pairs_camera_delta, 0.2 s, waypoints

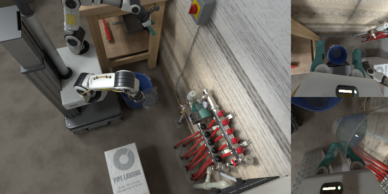R -23 25 1390, 29 31 91, 88 -45 -13, 4. L 46 -417 1175, 53 34 78, 5 90 -43, 72. Camera 1705, 4 -43 -90

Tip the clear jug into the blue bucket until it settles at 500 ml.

R: position x=-19 y=-44 z=+29 rotation rx=+1.0 ry=-3.8 rz=-8.7 grip=-4 | L: position x=+0 y=+0 z=+0 rotation rx=-0.1 ry=+0.1 rz=+0.0
